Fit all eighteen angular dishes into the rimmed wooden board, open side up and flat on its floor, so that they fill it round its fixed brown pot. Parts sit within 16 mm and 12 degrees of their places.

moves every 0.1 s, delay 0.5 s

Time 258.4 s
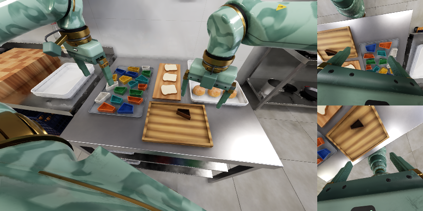C550 R535572315499600499589500454110e589511267 L444563335499600501411499546110e383528302 E527550

hold
B499502496
B498507486
B496514473
R499500500 L499500500 B494521460
B492527449
B491532440
B490535433
B490538428
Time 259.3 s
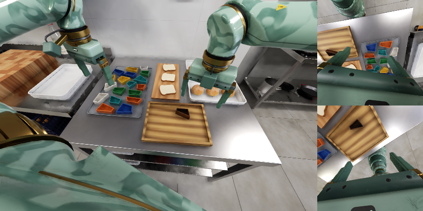C550 R535572315499600499589500454110e589511267 L444563335499600501411499546110e382528303 E527550

B490539427
B490537430
B490534435
B491531441
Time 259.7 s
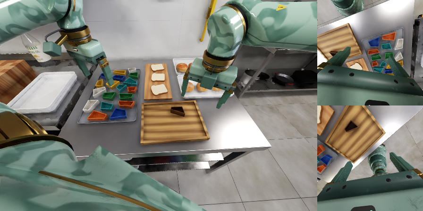C550 R535572315499600499589500454110e589511267 L444563335499600500411499546110e383528303 E527550

B493526450
B494520462
B496513476
B498506489
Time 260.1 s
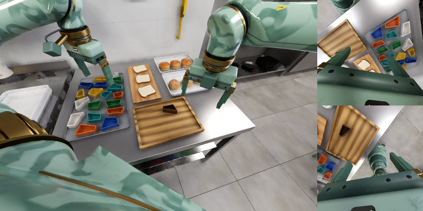C550 R536572315499600499589500454110e590511267 L444564335499600500411499546110e383528302 E527550

L501499499
hold
hold
hold
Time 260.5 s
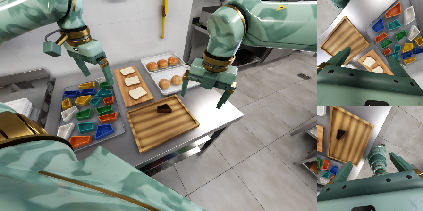C550 R536572315499600499589500454110e590511267 L444564335499600500411499546110e383528302 E527550

R500501500 L500501500
R500505500e500504500 L500505500e501509502
R500512500e500509501 L500511500e501519503
R500518500e502515502 L500517500e501526504
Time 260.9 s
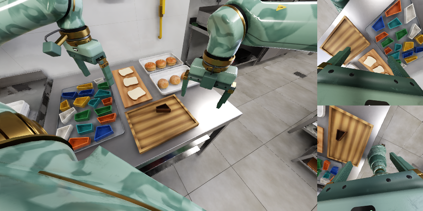C550 R535572315499600499589500454110e589511267 L444563335499600500411499546110e383528302 E527550

R500522500e503519503 L500522500e501528504
R501526500e503522504 L500527500e501530504
R501527500e503523505 L501527500e501530504
R500525500e503522505 L501525500499500500500e501528503
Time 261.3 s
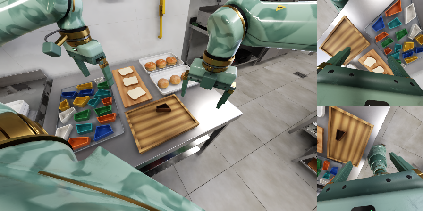C550 R535572315499600499589500454110e589510267 L444563335499600500411499546110e382529303 E527550

R500522500e503521504 L500522500e501526503
R500522499e503521505 L499522499e501526503
R500522499e504521505 L500522499e501526502
R500520500e503521505 L500520500e501524503
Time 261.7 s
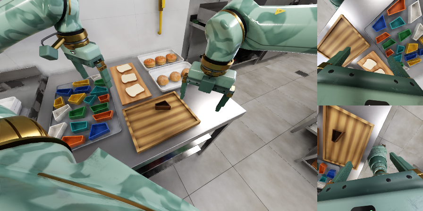C550 R534574312499600499589500454110e589510266 L443565332499600500411499546110e381533301 E527550

R500519500e503520505 L500519500e501523503
R500520499e503519505 L500521500e501523502
R500519499e503518505 L501521500500500501500e502521503
R500517499e503517505 L501521502499500501500e503519505
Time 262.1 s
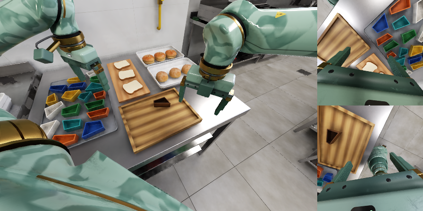C550 R532574309499600499589500454110e589509265 L441565329499600500411500546110e380534299 E527550

R500517499e503517505 L502521503498500501500e503518506
R499516499e503516505 L502521503498500501500e503518506
R499513499e502514504 L502518503e503518506
R500508499e502510503 L501512502499500501500e503516506
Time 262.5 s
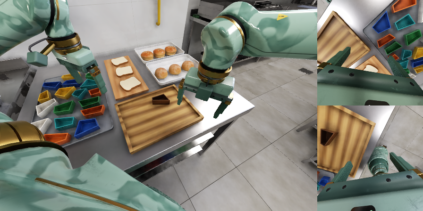C550 R531574306499600499589500454110e589509264 L440566326499600500411499546110e379536297 E527550

Le502508504
hold
hold
hold
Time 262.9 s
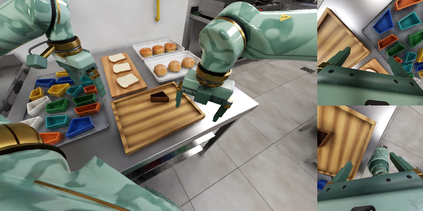C550 R529573303499600499589500454110e589508262 L439567325498600497411499546110e378536297 E527550

R500501500
E503498
E521485
E549466
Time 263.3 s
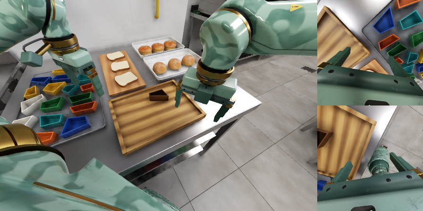C550 R529571302499600499589500454110e588506262 L438565324497600497411499546110e379535297 E527550

E574449
E582443
E567453
hold
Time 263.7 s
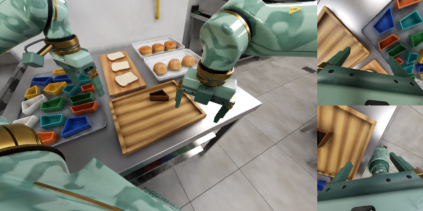C549 R530572301499600499588500452110e589507259 L441566325497600497412499548110e380536299 E529549

hold
hold
hold
hold
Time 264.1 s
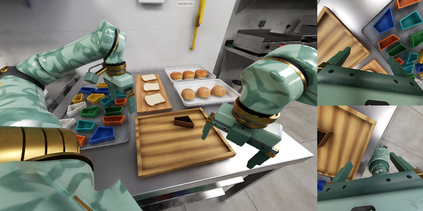C536 R550576285499600499569500427110e594512228 L473571336496600498432499573110e407540330 E547536

hold
hold
hold
L500499504500501500500
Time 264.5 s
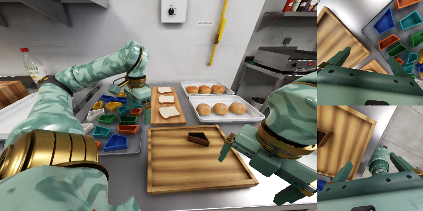C534 R554577282499600500564500423110e594513222 L480572338496600498436499577110e414541336 E550534

L501497512500504499500
L502495520501507498500
L502494528501510497500
L501493536501512497500
L499493542502514498500
L496493546503516498500
L492494549503518498500
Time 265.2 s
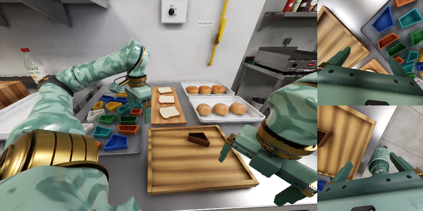C534 R554577282499600500564500423110e594513222 L480571341497600498439499580110e414541336 E550534

L488496550503519498500e505499503
L484500549502519499500
L480502546502518500500e505499504
L478504540502517501500
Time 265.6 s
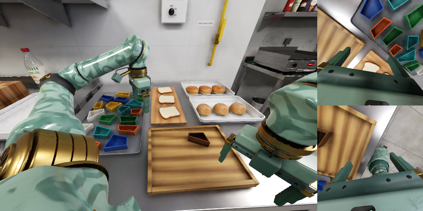C534 R554577282499600500564500423110e594513222 L480568358500600500456500590110e416539337 E550534

L477506534502515501500
L478507528501514501500
L480507522500511501500
L484506516500508501500
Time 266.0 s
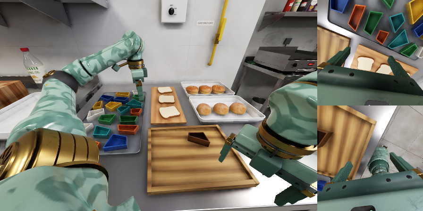C534 R554577282499600500564500423110e594512221 L474567379502600501483500599110e419538338 E550534

L489504510500506501500
L494502504
hold
L499500500501500500500
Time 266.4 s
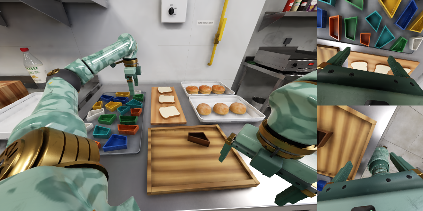C534 R554577282499600500564500423110e594512221 L465569393501600500505500600110e420537339 E550534

hold
hold
R504493492 L492499497
R509485483 L482498495
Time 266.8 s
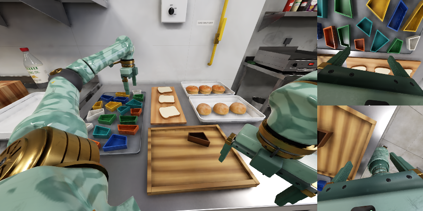C534 R554577282499600500564500423110e594512221 L461571397500600499512501599110e421537340 E550534

R516473469 L468497488
R524464456 L457498482
R530463447 L454499475
R532469442 L458500471
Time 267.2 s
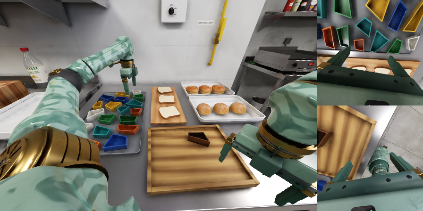C534 R554576281499600499564500423110e594512220 L460571397500600500513500599110e420538339 E550534

R533481441 L469500475
R533492441 L481500483
R534497441 L492500491
R534499441
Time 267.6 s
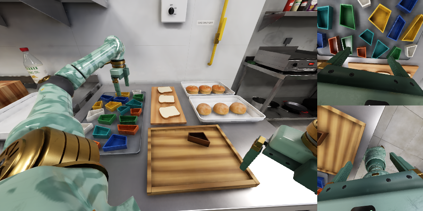C534 R563564266499600500564501423110e601505200 L445571391501600500512500599110e409545332 E550534

R533500441
R532500442
R531500445
R528500451
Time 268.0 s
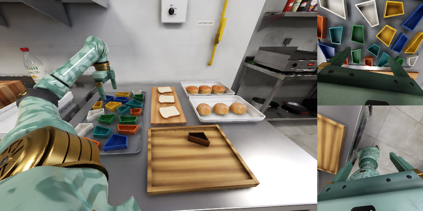C534 R577557241499600501564501423110e605507170 L433571382500600501512499599110e402549325 E550534

R519500465e486513470 Le498495499
R511501480e485494483
R505500490e487487490
R502499496499501499500e493491496
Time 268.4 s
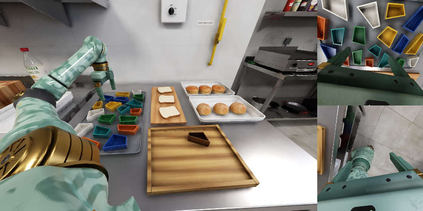C534 R591557216499600501564502423110e601518142 L433571382500600500512500599110e402549325 E550534

hold
L500499500
hold
hold
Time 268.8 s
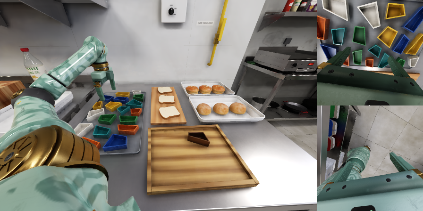C534 R599557203499600501564501423110e594519132 L433571382500600500512500599110e401548325 E550534

L494497500
L486494500
Re500500500 L474493501e493493492
L464495503e491493489
L460497503e491493489
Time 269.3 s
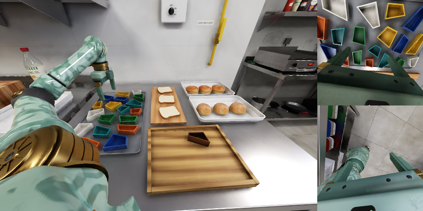C534 R599557203499600500564500423110e594518132 L433571382500600500512500599110e401547325 E550534

L461499503e493495492
L470499502e495497493
L481500501
L492500500
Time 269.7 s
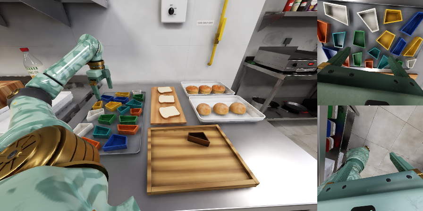C534 R599557203499600500564500423110e594518132 L425569382500600500513500599110e399545322 E550534

hold
hold
L500499500
hold
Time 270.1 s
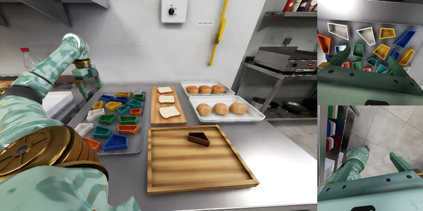C534 R599557203499600500564500423110e594518132 L411568383501600500513500599110e397544319 E550534

hold
hold
hold
hold
L500499500
